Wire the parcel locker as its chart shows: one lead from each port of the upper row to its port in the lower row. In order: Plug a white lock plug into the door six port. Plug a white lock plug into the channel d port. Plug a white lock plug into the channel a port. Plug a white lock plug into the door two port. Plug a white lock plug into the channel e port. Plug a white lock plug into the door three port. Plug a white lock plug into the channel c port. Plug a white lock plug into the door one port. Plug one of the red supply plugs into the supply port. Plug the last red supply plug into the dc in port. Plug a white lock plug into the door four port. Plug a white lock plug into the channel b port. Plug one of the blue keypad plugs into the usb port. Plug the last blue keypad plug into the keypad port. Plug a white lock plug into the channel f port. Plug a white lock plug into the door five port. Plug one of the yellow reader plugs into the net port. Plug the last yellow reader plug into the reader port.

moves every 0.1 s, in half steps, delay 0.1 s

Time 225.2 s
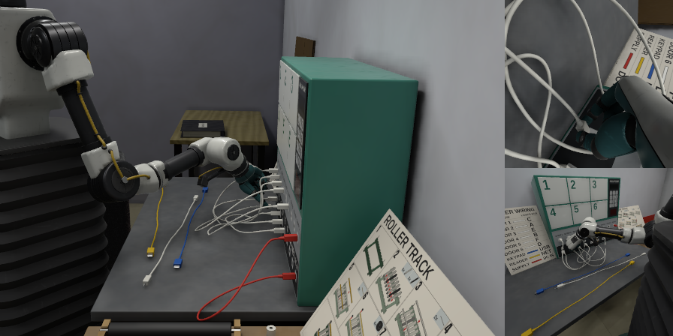C517 R512628592566574484499522598002t514535625i516558626m507544564r490543557l479541552e419592530

R508496504t501508498r500499501
R510496500m499500501
R510496500r500500501
R507496500
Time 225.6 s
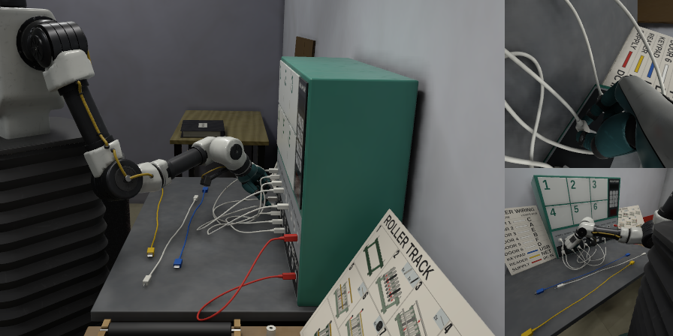C517 R514628593566574484499522598001t514535625i516559626m506544565r490542558l479541553e421592531

R506496501m500500501
R506496501499500498500t501509497i502490497
Rt501510497i502489497m501500500
Rt501511497i502488496m500501498r499501499l500501499
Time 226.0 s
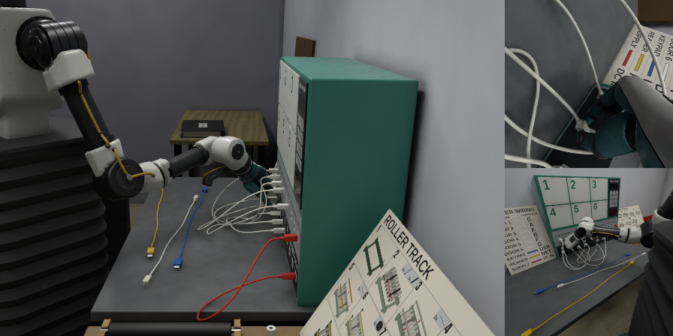C517 R515628593566573484499522597001t515535625i516558626m506544566r490542559l479541553e421592532

Rt501512496i502487495r499501498
Rt501517494i502483493
R504496499500498500500t503527489i505473488
R507496500498498501500t504536482i507465481
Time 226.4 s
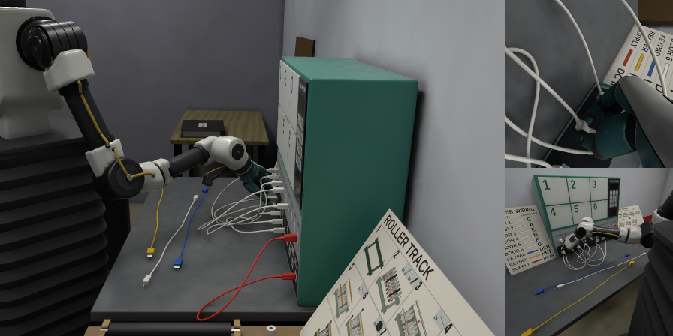C517 R515628593566573484498522597001t515536625i516558626m506545564r490543557l478542552e421592532

R510496500497498499500m500500499l500500499
R510496500497496499500r500500499
R509496499496496501500m500500499
R512496499496496501500
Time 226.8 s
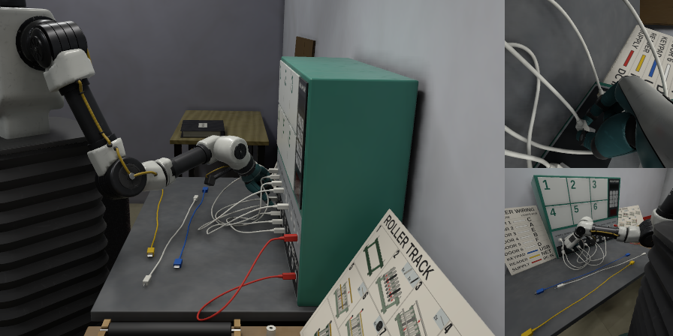C517 R516628592566574484496524597000t515537624i516558626m506545563r490543556l478542551e423591532

R513496498
R516496499496498498500
R516496499
R519496499
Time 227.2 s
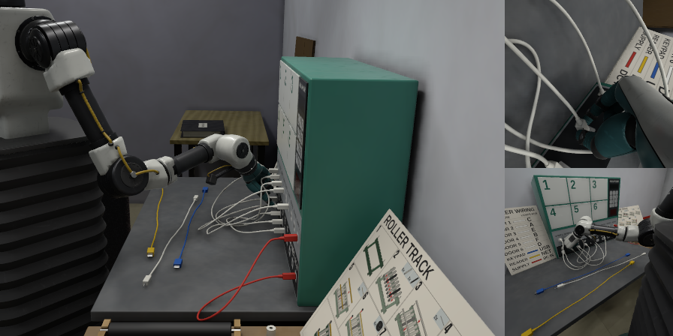C517 R516628593566574484494526596000t516537624i516558626m506545563r490543556l478542551e424590533

R520496498
R520496498
R518496498
hold
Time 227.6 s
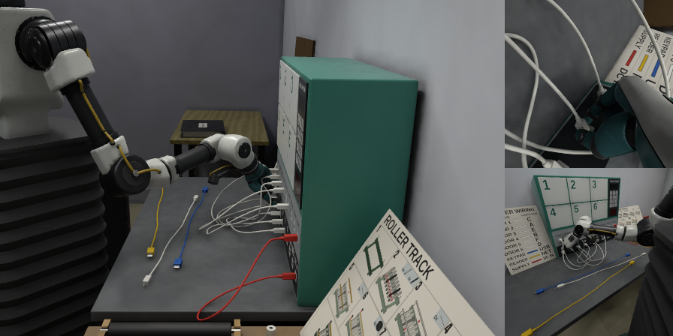C517 R518628593565574484494526596000t517537624i516558626m506545563r490543556l478542551e425590533

hold
R507496500505504497500t502530486i506468484r500501499
R498498501509510496500t502527488i505471486
R494498502t501524490i504474488
R493498500t502523491i504475489
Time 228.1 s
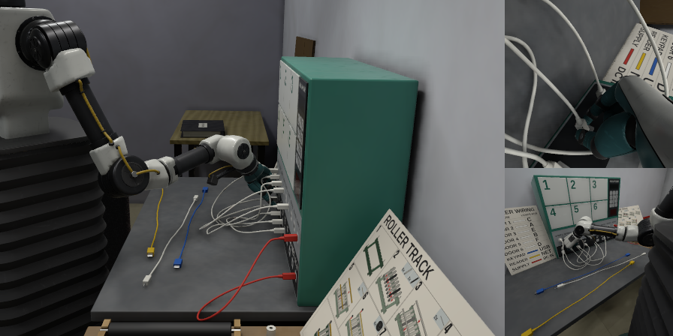C517 R517628593566574484498522598000t515537624i516558626m506545563r490543556l478542551e423591532

R493496500t502522492i503476490
Rt501519493i502479492m500500499
Rt502520492i502478491
hold
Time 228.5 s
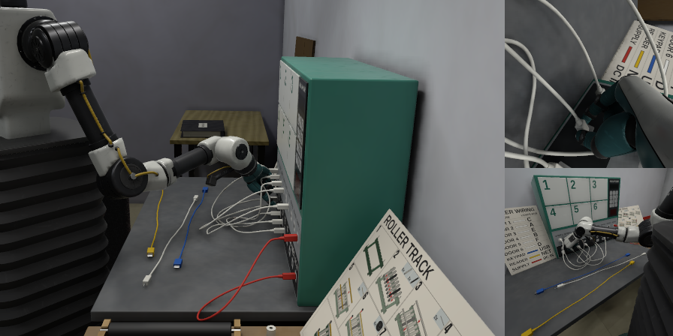C517 R517628593566573484499522598000t514537624i516559626m506545563r490543556l478542551e423591532

Rt502514495i503483494
Rt503516495i503482493
Rt502513496i502484494m500500501r500500501
Rt502504498i501494497m500500504r500499502l501499503
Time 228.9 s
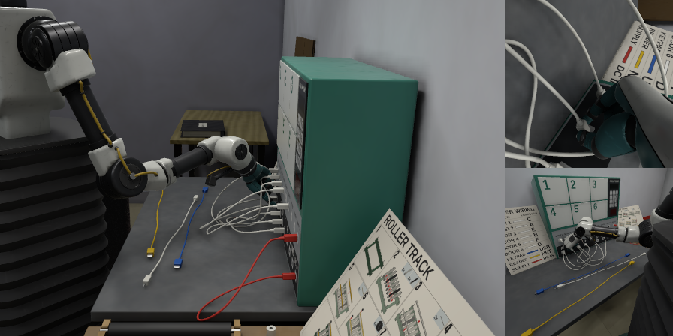C517 R517628593566573484499522598000t514536624i517559627m506545562r490543556l478542551e423591532

Rt501494500i499505499m500500506r500499505l501498507
Rt501490500i499508499m500499506r500498505l500498505
Rt501490500i498509499m500499504r500499504l500499503
Rt500494500i499506500m500500503l500500502
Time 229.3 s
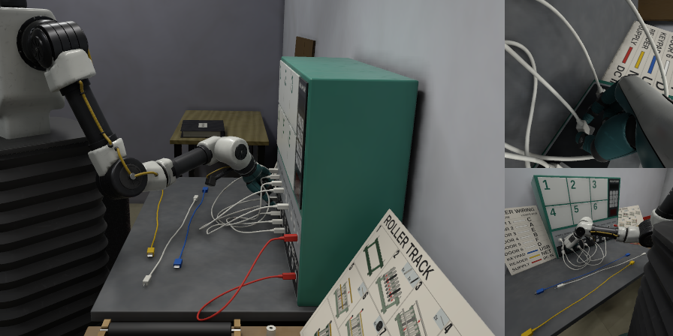C517 R516628593566573484499522598010t515529624i516564625m506544569r490541561l478539557e423591532

Rt500498500i499502500m500500502r500500502
Rm500500502r500500502
R481490501i500499500m500500502r500500502l501500501
R452476504m500500502r500500502l501500501
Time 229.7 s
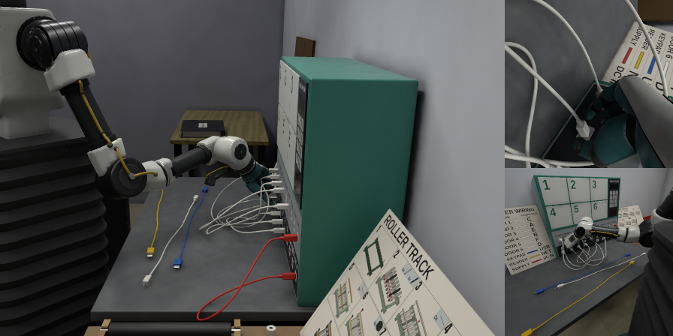C517 R516628593566573484499522598016t515526624i515568625m507544571r490541564l478539558e422591532

R426458502502504499500m500500502
R420440497502510499500r500499501
R424434482502518499500m500500501r500499501
R437436465503528501500
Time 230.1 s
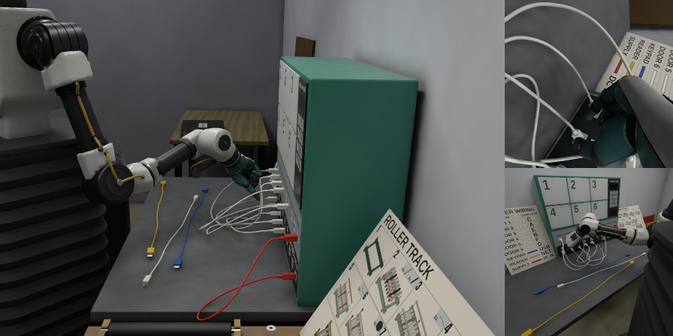C517 R502619592566573482503521598015t515526624i515568625m507544573r490541565l479539559e411595529

R450440452504536499500
R458444446504538499500
R463450446504538499500
R465454446504538499500
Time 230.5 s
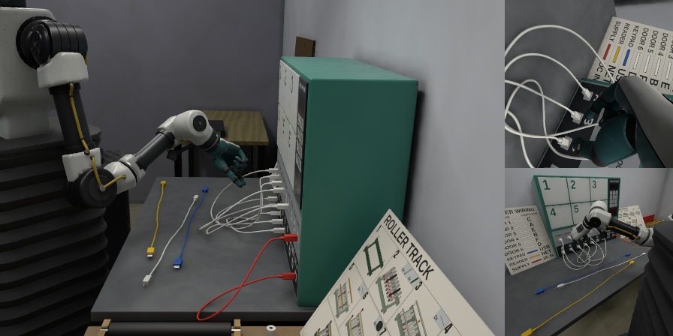C517 R491607582560574470527517595015t515526624i515568625m507544574r490540566l479539559e404596524

R465456446503540498500
R468462447503540498500
R468472447503540498500
R468480447503538498500
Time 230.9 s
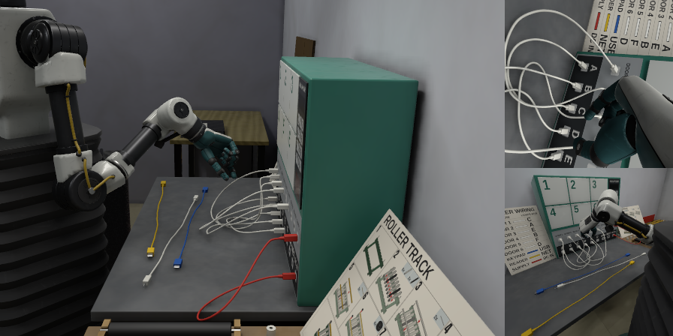C517 R484599569551575457552513584015t515526624i515568625m507544574r490540566l479539559e399596522

R468490447503538498500
R467498445502538496500
R468506447502538496500
R468516447501538497500
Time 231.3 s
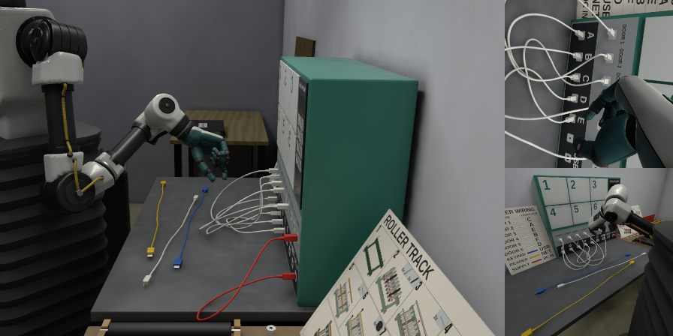C517 R477598557539575447573510568015t515526624i515568625m507544574r490540566l479539559e392595518

R468524447501538497500
R469534444502538496500
R470540446501538494500
R470548446501538494500
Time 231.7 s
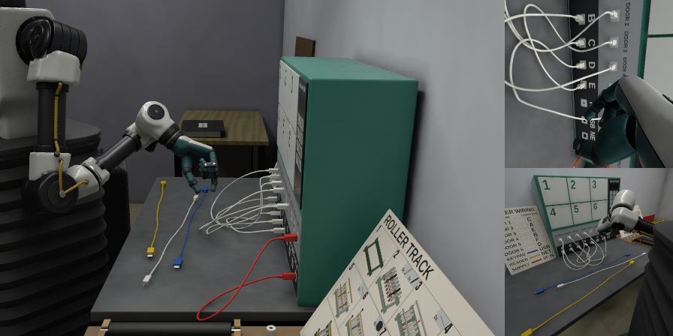C517 R470604545526576440589506546015t515526624i515568625m507544574r490540566l479539559e385593510

R468554447501538494500
R468554447499538496500
R468558447501538497500
R471562447501536494500
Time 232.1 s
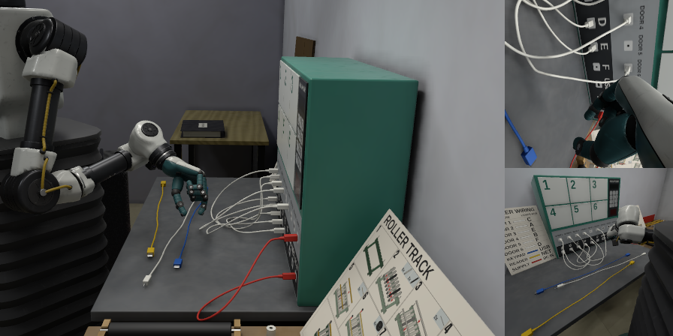C517 R463616533511575435598503520015t515526624i515568625m507544574r490540566l479539559e379589503

R477566455499530496500
R483564473501520497500
R492550488500510500500
R496524498500504500500
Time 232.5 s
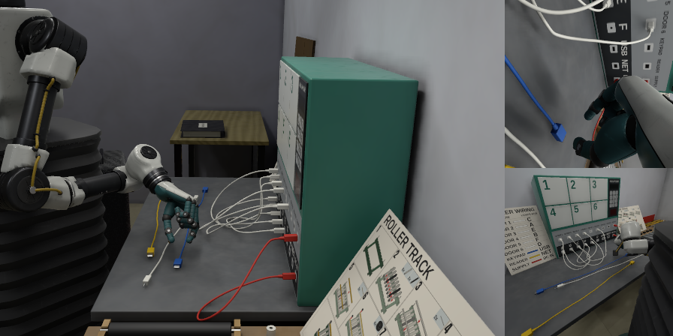C517 R458629524500576435600500501015t515526624i515568625m507544574r490540566l479539559e376588501

hold
hold
hold
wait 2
R502496503
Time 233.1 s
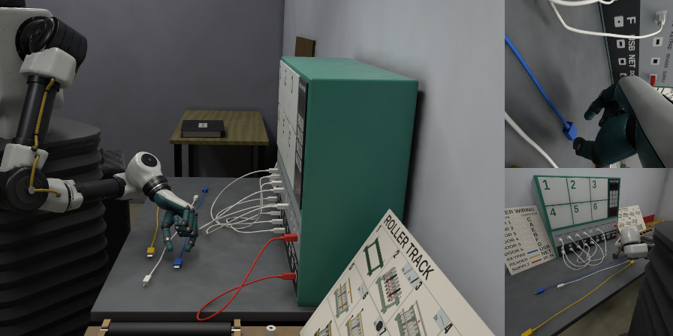C517 R458631524500576435600500500015t515526624i515568625m507544574r490540566l479539559e376588501

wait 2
R499498503
hold
R500500500
R499512488500502500500
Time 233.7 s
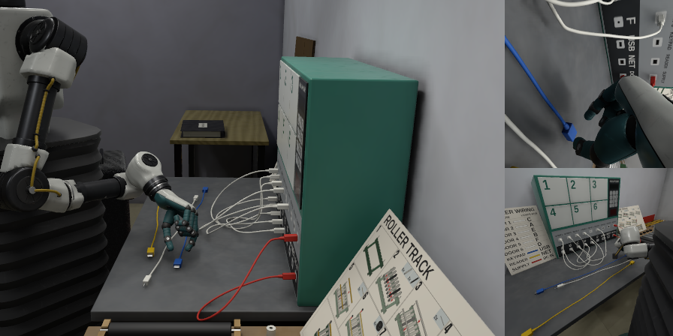C517 R458631524500576435600500500015t515526624i515568625m507544574r490540566l479539559e377588501

R497526478
R496532481
R499528491
R500516500
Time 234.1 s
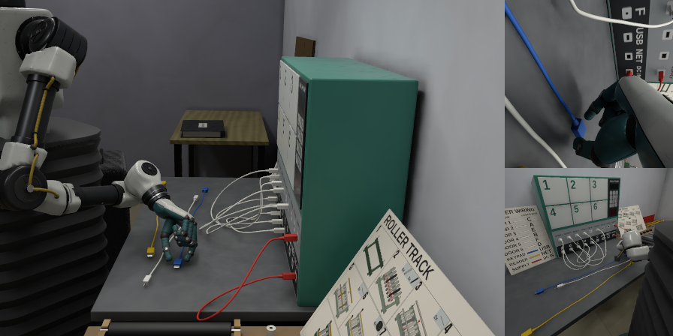C517 R458637520499576435600500499015t515526624i515568625m507544574r490540566l479539559e377586498

hold
R499500503500502500500t501501500
R499500503
hold
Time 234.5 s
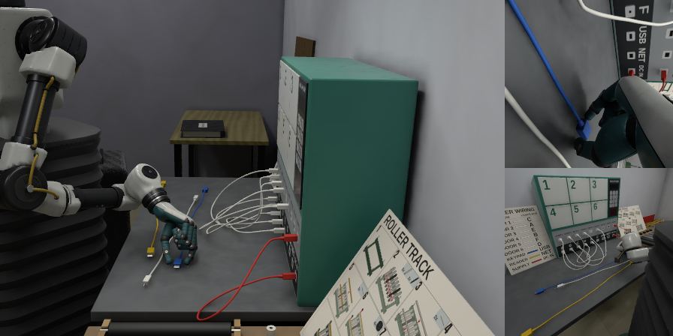C517 R458638520499576435600500498015t514526624i515567625m507544574r490540566l479539559e377586499

Rt501506500i500496500
hold
Ri500495500
Rt501505500i501494500
Rt501505500i501494500
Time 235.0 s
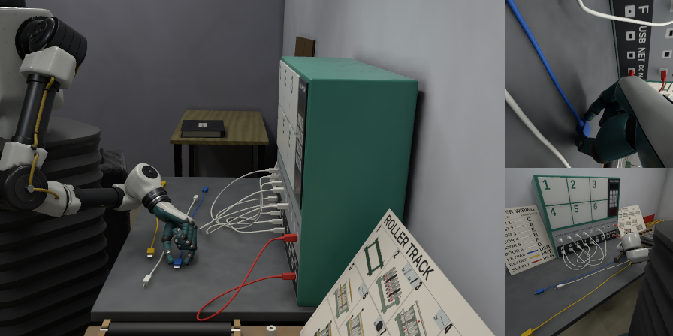C517 R458638520499576435600500498009t514531624i515566626m507544574r490540566l479539559e377587499

Rt501505500i501493500
Rt501501499i501495499
Rt501505498i501492497
Rt501509497i502488496m500500497r500500497l500500498
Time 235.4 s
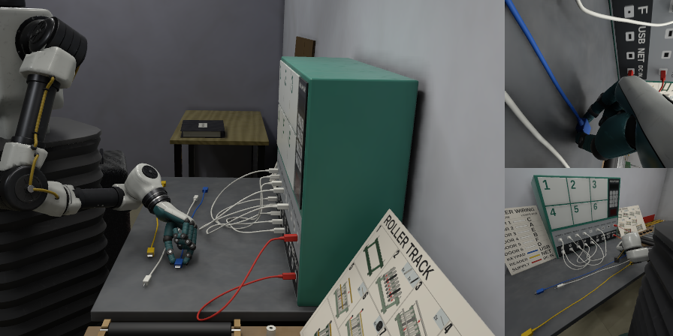C517 R458638520499576435600499498006t515533625i515564626m507544574r490540566l479539559e377587499

Rt501512497i502486496
Rt501512496i502487496m500500497r500500497l501500497
Rm500500497r500500497
Rm500500497l501501498
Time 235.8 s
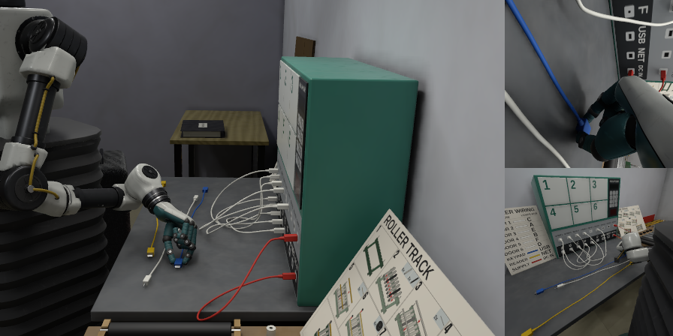C517 R458638520499576435600499498004t515534624i515562626m507544571r490540563l479539557e377587499

Rm500500497r500500497l500500498
hold
R498494501t502513496i503485495m500500497r500501497l500500498
R498464504498498501500t502517494i503481493l500501498
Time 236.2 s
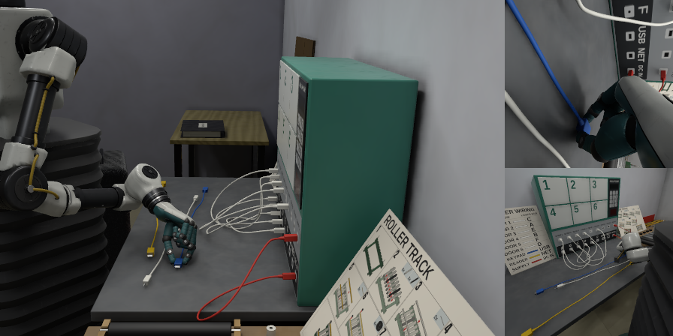C517 R458638520499576435600500498004t515534624i515562626m507544567r490540559l479540554e377586498

R501432509498494501500t502515495i503484494m500500497r500501498l500501498
R502422520500482500500t501510497i501489497m500500497r500501498l500501498
R503434532500468500500t501508498i501491498
R503450539500462500500t501510497i501490497m500501498r499501499l500501499
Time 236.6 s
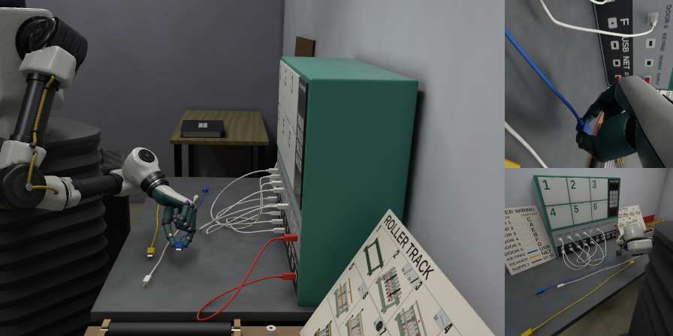C517 R459624524507576435599500511004t515534624i515562626m507544563r490542557l478541552e376584495

R504464538500460500500t501508498i501491497r499501499
R510472539500460500500t501509498i501490497
R517474539500460500500r500501499
R529476538500460500500i501491498
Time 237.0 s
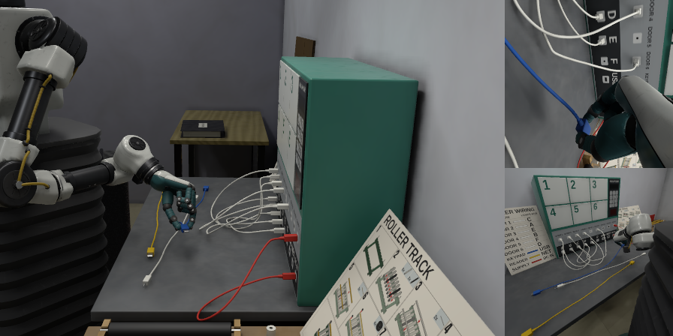C517 R461618532525576440592500539005t515533624i515562626m507545562r490542556l478542551e374582493

R536480538500462500500t501510497i501490497r500501500
R545482537500462500500t502512496i502488496
R553484539500462500500t502510497i502490497
R562486537500460500500t501509497i501491497
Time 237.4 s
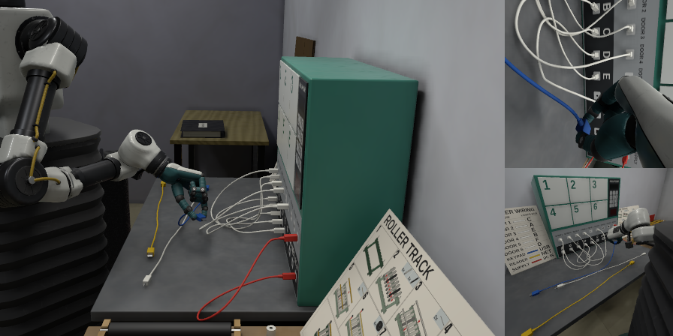C517 R471615539541575449578500563005t515534624i515562626m507545562r490543556l478542551e386578485

R569486537500460500500t501511497i502489497
R569486537500462500500t501512496i502487496
R565488538500464500500t501514495i502486495
R541492525500476500500t502516494i503484494
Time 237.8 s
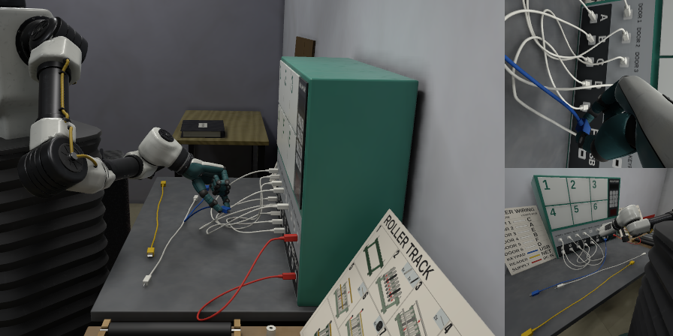C517 R486612547554575462558501582005t515534624i515562626m507545562r490543556l478542551e412564475

R516496513t502518494i503482494
Rt502516495i503484495
R496498505502500499500t501510497i500490497
Rt501508498i500491497
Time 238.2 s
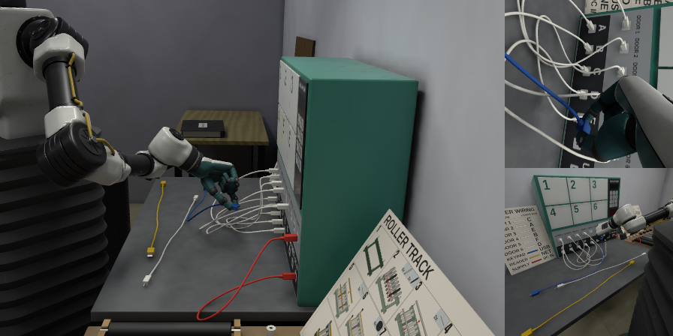C517 R488612548555575464554500584005t515534624i516562626m507545562r490543556l478542551e416560474

hold
hold
hold
hold
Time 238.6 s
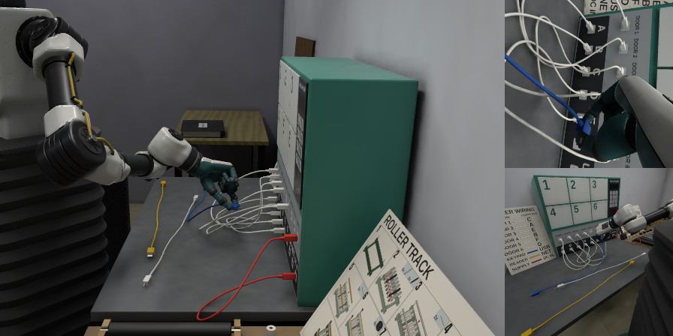C517 R488612548555575465554500584005t515533624i515562626m507545562r490543556l478542551e416560474

R501500504
hold
hold
hold
B500500496
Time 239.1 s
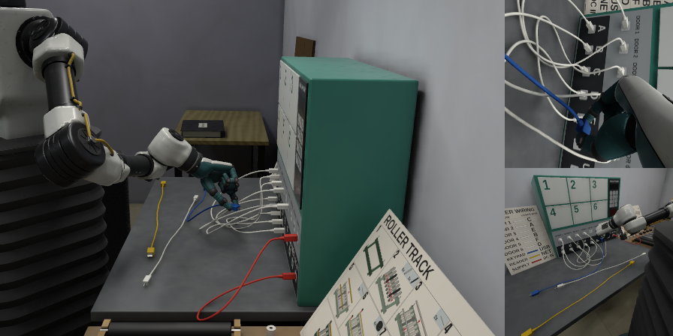C517 R488612548555575465554500584005t515533624i515562626m507545562r490543556l478542551e415561474

B500500484
B500500468
B500500453
B500500441
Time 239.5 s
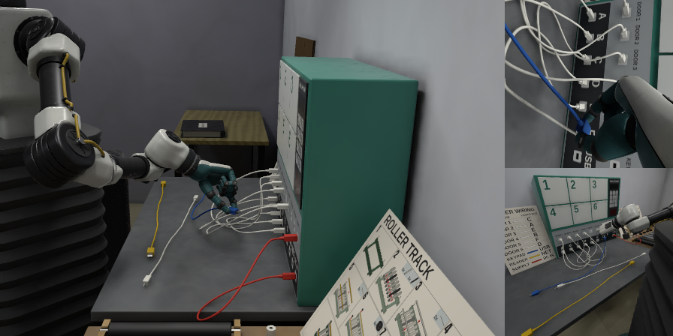C517 R486612537552575460561500579005t515533624i515562626m507545562r490543556l478542551e407561469

B500500433
B500500429
B500500431
B500500436
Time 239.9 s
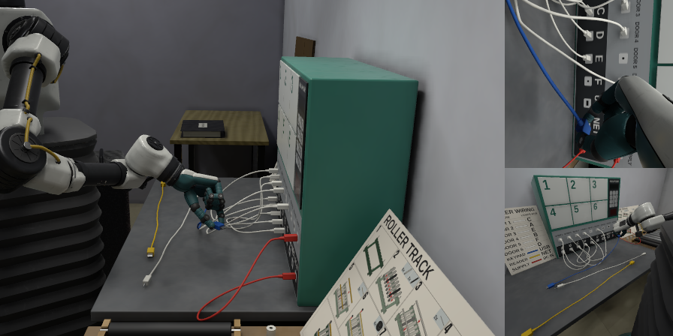C517 R477612511543575451576500566005t515533624i515562626m507545562r490543556l478542551e387561461

R501498504 B500500447
B500500460
B500500477
hold
